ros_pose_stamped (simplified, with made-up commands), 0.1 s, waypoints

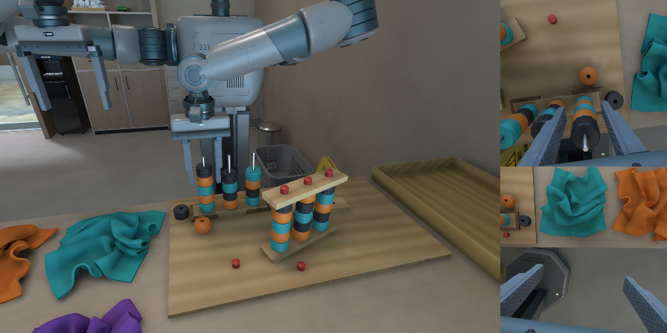R 433 -358 312, 0 0 -100, 0 -100 0, 128. L 518 -62 140, 0 0 -100, 14 -99 0, 56. Base. Camera 1102 -14 495, -87 10 -48, 11 99 2
right_pose: {position: {x: 0.4334, y: -0.3578, z: 0.3124}, orientation: {x: -1.000, y: 0.000, z: 0.001, w: 0.000}}
right_gripper: {position: 0.1280}
left_pose: {position: {x: 0.5179, y: -0.0618, z: 0.1402}, orientation: {x: 0.998, y: 0.069, z: 0.002, w: 0.001}}
left_gripper: {position: 0.0561}
base: {forward: 0.0000, left: 0.0000, turn_left: 0.000}

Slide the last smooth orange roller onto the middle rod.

right_pose: {position: {x: 0.4337, y: -0.3577, z: 0.3123}, orientation: {x: -1.000, y: 0.000, z: 0.000, w: 0.000}}
left_pose: {position: {x: 0.5474, y: -0.0672, z: 0.1078}, orientation: {x: 0.998, y: 0.068, z: -0.001, w: -0.001}}
base: {forward: -0.0003, left: -0.0001, turn_left: 0.000}
